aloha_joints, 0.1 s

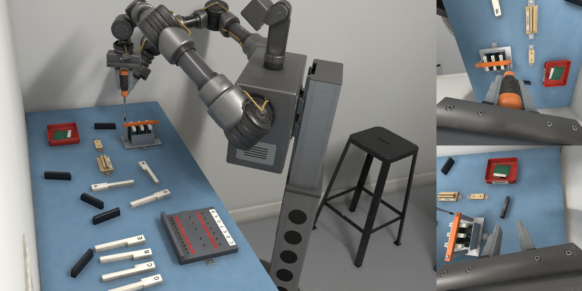R joints 109 41 -113 98 -42 9 -79, 638 -199 145, 36 46 -81, 78 -62 0, 30. L joints 125 -16 -122 58 -73 50 89, 566 -38 239, 0 0 -100, 95 30 0, 29. Torso joints 691. Base. Camera -78 1337 892, 17 -85 -50, -96 -25 9
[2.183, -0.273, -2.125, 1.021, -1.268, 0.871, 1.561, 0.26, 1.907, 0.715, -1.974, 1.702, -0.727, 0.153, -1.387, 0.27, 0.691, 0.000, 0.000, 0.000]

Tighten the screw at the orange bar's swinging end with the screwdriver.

[2.153, -0.260, -2.083, 1.031, -1.299, 0.815, 1.671, 0.00, 1.907, 0.715, -1.974, 1.702, -0.727, 0.152, -1.387, 0.27, 0.691, 0.000, 0.000, 0.000]
